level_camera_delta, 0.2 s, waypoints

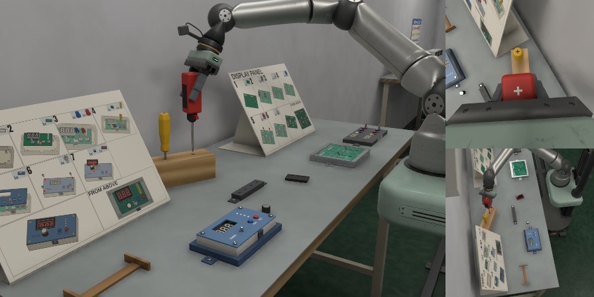R -92 183 1143, -40 88 -25, -53 0 85, 42. Base. Camera 422, 0 28 96, 100 0 0

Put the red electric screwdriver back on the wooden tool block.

R500499500500500500459
